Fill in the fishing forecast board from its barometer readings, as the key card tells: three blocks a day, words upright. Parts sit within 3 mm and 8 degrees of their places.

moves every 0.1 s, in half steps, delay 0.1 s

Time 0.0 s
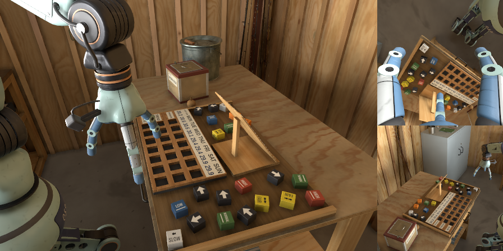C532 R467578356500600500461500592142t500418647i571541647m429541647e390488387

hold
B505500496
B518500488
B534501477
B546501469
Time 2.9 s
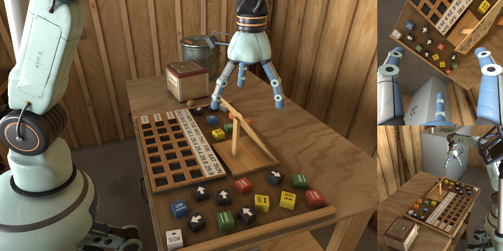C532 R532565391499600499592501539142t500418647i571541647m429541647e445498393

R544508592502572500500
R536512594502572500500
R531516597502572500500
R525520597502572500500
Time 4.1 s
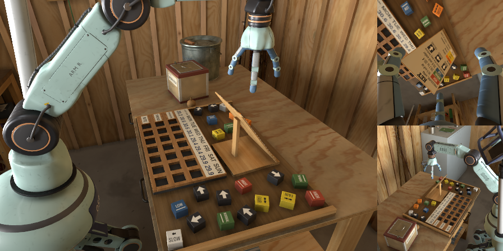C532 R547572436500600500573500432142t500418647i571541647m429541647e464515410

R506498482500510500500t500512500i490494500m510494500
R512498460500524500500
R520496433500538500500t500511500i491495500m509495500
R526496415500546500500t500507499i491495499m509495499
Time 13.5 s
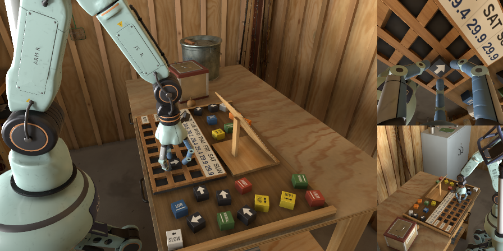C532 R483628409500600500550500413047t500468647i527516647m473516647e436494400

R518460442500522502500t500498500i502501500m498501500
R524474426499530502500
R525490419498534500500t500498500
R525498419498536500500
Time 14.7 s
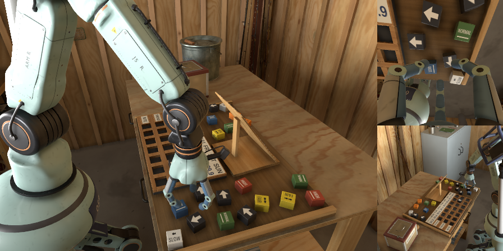C532 R497622364500600501484501401051t500466647i529517647m471517647e442496386

R505522480
R502516493
R502506500
hold
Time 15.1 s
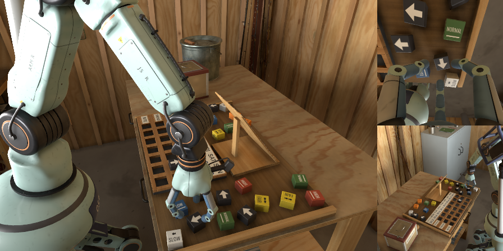C532 R498626359499600500480500402051t500466647i529517647m471517647e446499384

hold
R502506500500502500500
R506514500500504500500
R506520500500504500500
R504524501500504500500
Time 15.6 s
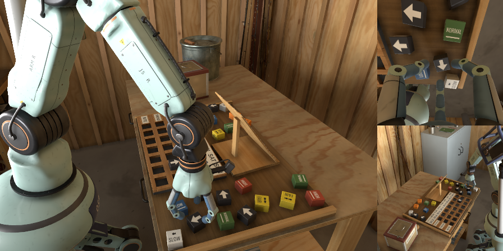C532 R498627359499600500479500402051t500466647i529517647m471517647e447500383

R502526500
R500524500t500505500i495497500m505497500
R500516500
R500508500t500505500i495497500
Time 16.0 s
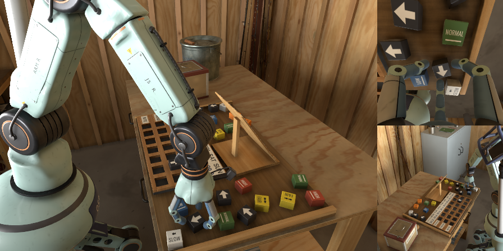C532 R499633359499600500477500403050t500467647i529517647m471517647e451502382

R500504500t500505500i495497500m505497500
Rt500505500i495497500m505497500
Rt500502499i497498499m502498499
Rt500504498i494497497m505497497
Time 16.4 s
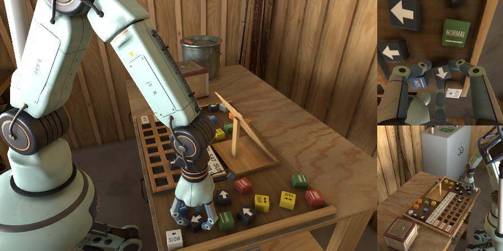C532 R499634359499600500477500403040t500472647i524514648m476514647e452503382

R500498500
R500482500i495497498m505497498
R499464502500498498500
R495444514500490500500
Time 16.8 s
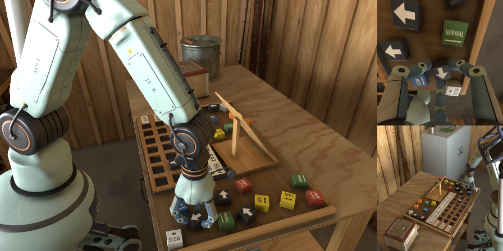C532 R499632359500600500477500403039t500472647i523514647m476514646e451502382

R491434529500478500500
R485448547500458500500
R480470559500438500500
R478486566500430500500
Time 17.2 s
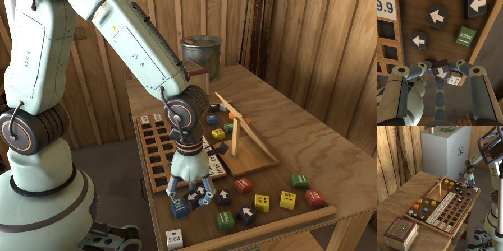C532 R497621365500600500494500400039t500472647i524514647m476514646e441496387

R478496568500428500500
R478500568500428502500
R478500568500430502500
R478502566502432500500
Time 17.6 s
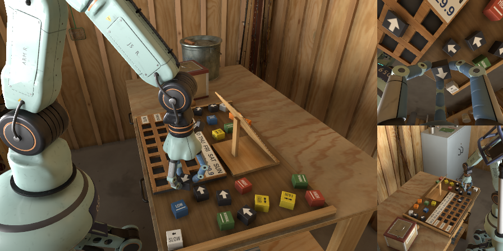C532 R492619381500600499552499415039t500472647i524514647m476514646e434493392

R477504564502434500500
R479508555500446502500
R487510545500464502500
R491516531502480500500
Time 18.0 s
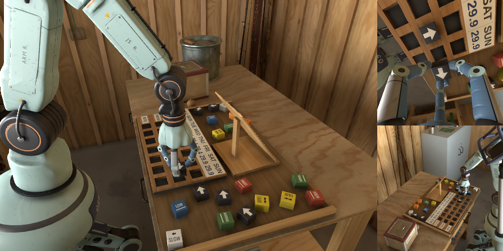C532 R487620394500600499584500445039t500472647i524514647m476514646e431492395

R494518518502492500500
R496516507
R499514502
R500508500
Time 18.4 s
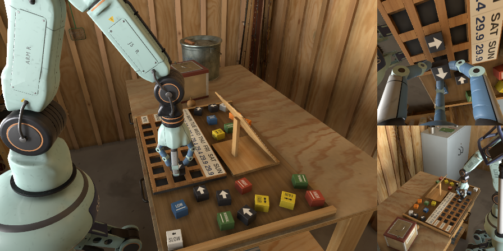C532 R486624397500600500587500451039t500472647i524514647m476514646e433492396

hold
R500502500i496496498
hold
hold
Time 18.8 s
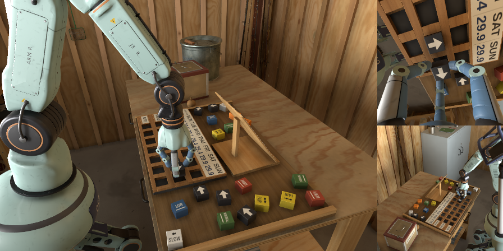C532 R486625397500600500587500451039t500472647i524514647m476514646e434493396

hold
R500504500
R502510500
R502514500500498500500
R500516500
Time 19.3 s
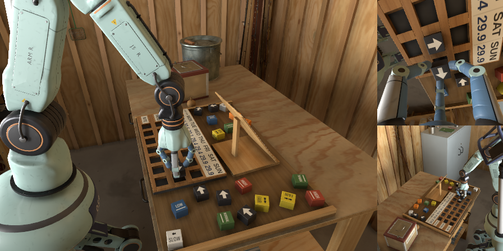C532 R487626397500600500587500451039t500472647i524513646m476514646e435493396

R500516500
R500516500
R500516500
R500512500t500503499i497498499m503498499
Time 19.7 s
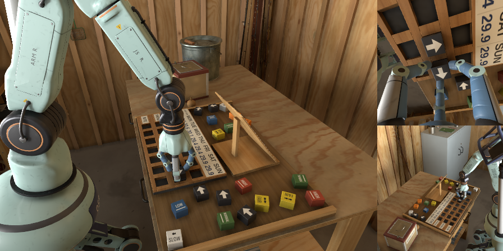C532 R487629397500600500587500451039t500472647i524513646m476514646e438495397

R500508500t500501500i499499500m501499500
Rt500499500i501501500m499501500
Rt500497500i503502500m497502500
Rt500497500
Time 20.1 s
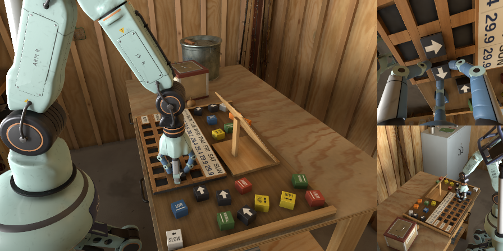C532 R487631397500600500587500451041t500471647i525514647m476514647e440495397

hold
hold
R500484500m499500500
R503466495500502500500
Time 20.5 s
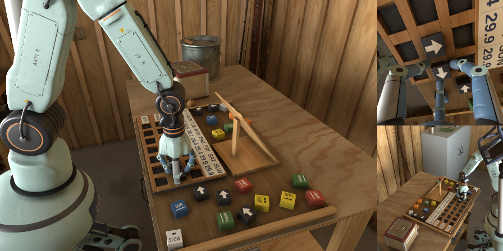C532 R487631397500600500587500451046t500468647i527515647m473516646e440495397

R517456477500510500500
R534458456500518500500t500498500i502502500m498501500
R547472441500526500500
R551488433500530500500
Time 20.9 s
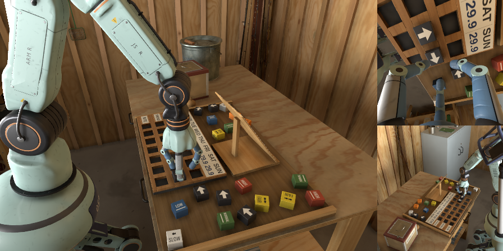C532 R492622391500600500582500443048t500467647i528516647m472516647e435493395

R553498431500534500500
R553500431498536500500
R553500433498534500500
R553500433500534500500
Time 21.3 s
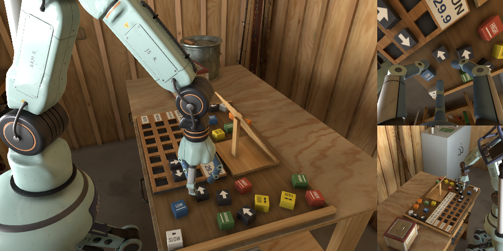C532 R503621376500600500565500424051t500466647i529517647m471517647e442497391

R550504436500532498500
R546506439498530499500
R540510448498524500500
R531514461500514500500
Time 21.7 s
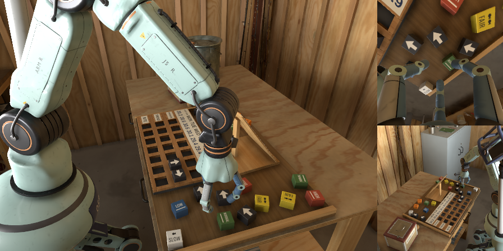C532 R513622362500600500545500411051t500466647i529517647m471517647e451502385

R520520474500508498500
R511522485
R503514495
R500506500
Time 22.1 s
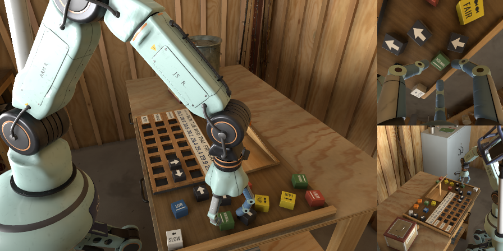C532 R517627357500600500541500409051t500466647i529517647m471517647e457506381

hold
hold
hold
R500506500
R500512500500498500500
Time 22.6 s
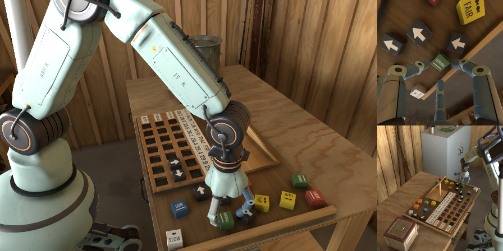C532 R517627357500600500541500409051t500466647i529517647m471517647e457506381

R500518500
R498522500
R498524500
R500524500t500505500i496497500m504497500
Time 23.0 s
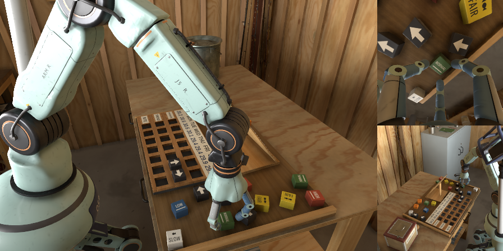C532 R517631357500600500542500409051t500466647i529517647m471517647e459508381

R500516500
R500508500t500505500i496497500m504498500
Rt500505500i495497500m504498500
Rt500505500i495497500m504498500
